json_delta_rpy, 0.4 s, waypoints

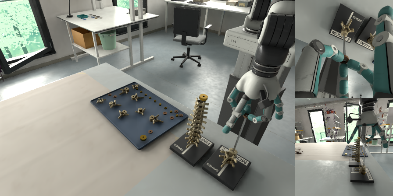R 525 271 241, 0 0 -100, -30 -95 0, 13, tips 0 -14 132, 94 -31 143, 9 12 132, -8 12 132, -90 -29 145. Base. Camera 1010 463 626, -45 -68 -59, -83 56 -2

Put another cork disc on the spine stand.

{"arm": {"position": {"x": -0.6, "y": 0.5, "z": -13.0}, "rotation": {"roll": 1.1, "pitch": 4.5, "yaw": 0.1}, "grip": 0.00, "thumb": {"thumb_x": 0.0, "thumb_y": 3.7, "thumb_z": -2.6}, "index": {"index_x": 4.5, "index_y": -1.2, "index_z": -3.4}, "middle": {"middle_x": -2.8, "middle_y": -3.0, "middle_z": -2.4}, "ring": {"ring_x": 3.0, "ring_y": -3.0, "ring_z": -2.4}, "little": {"little_x": 0.2, "little_y": 0.0, "little_z": 0.1}}}
